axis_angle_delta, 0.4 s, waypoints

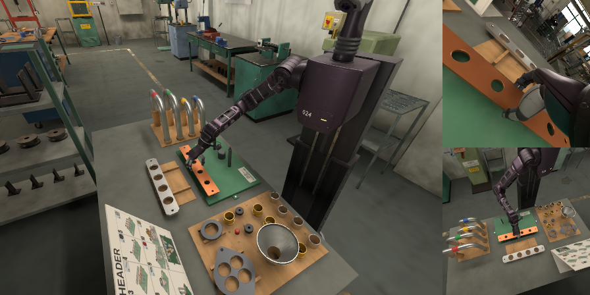R 368 -397 44, 0 0 -100, 98 -20 0, 50, tips 13 9 105, 19 71 105, 5 71 105, -8 36 47, -18 35 42. Base. Camera 785 266 741, -53 -60 -60, -76 65 1

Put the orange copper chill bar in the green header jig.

position: 0.1 -0.1 -0.2; rotation: 0.76 -0.39 0.52 1.4; gripper: 3.5; thumb: 0.2 3.8 -1.1; index: -0.1 -2.1 -0.3; middle: 0.0 -1.9 -0.5; ring: 0.0 0.0 0.0; little: 0.0 0.0 0.0
base: 0.0 0.0 0.0
